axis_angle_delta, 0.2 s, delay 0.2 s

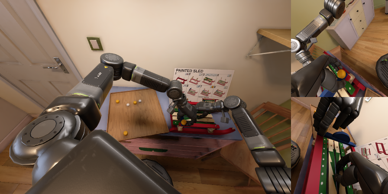R 527 -48 79, 1 0 -100, -1 100 0, 15, tips 15 32 125, 24 62 125, 7 63 125, -10 40 66, -22 39 59. L 396 14 146, 0 1 -100, -14 99 1, 34, tips 15 -23 124, 24 -71 126, 6 -72 125, -10 -41 59, -21 -39 54. Base. Head 34 49. Camera 54 46 658, 54 37 -75, 57 -82 0

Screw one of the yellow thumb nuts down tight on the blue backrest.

right position: -0.3 -0.4 -1.8; rotation: 0.16 0.99 -0.01 0.6; gripper: 2.9; thumb: -0.2 -1.4 0.2; index: 0.0 0.0 0.0; middle: 0.0 0.0 0.0; ring: 0.0 0.0 0.0; little: 0.0 0.0 -0.1
left position: 0.0 -0.2 0.0; rotation: -0.16 0.02 0.99 4.6; gripper: 3.3; thumb: 0.0 0.1 0.0; index: 0.0 0.0 -0.1; middle: 0.0 0.1 0.0; ring: 0.0 0.0 0.6; little: 0.0 -0.1 0.4
base: 0.0 0.0 0.0
head: -0.1 0.0
